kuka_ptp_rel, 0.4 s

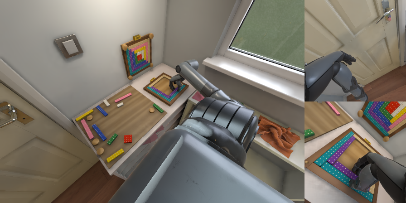R joints -20 50 26 91 61 -71 -22, 353 -640 36, -24 -1 -97, 97 -2 -24, 25, tips 16 26 123, 25 68 125, 6 68 125, -13 40 66. L joints 1 45 24 118 49 -90 5, 495 472 236, 0 0 -100, -100 0 0, 96, tips 17 13 122, 29 -106 123, 6 -107 125, -18 -107 121. Torso joints 689. Base. Head -50 51. Camera 99 -59 638, 40 -49 -78, -77 -64 0

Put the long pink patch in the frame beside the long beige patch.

R: PTP_REL {A1 -1.31, A2 0.48, A3 0.62, A4 8.13, A5 3.06, A6 -3.40, A7 -2.10}
R: GRIP(27.7)
R: SET_thumb({thumb_x -0.2, thumb_y -2.6, thumb_z 0.0})
R: SET_index({index_x 0.1, index_y 2.5, index_z 0.1})
R: SET_middle({middle_x 0.0, middle_y 2.1, middle_z 0.0})
L: PTP_REL {A1 0.04, A2 0.01, A3 -0.03, A4 -0.10, A5 0.01, A6 0.03, A7 -0.04}
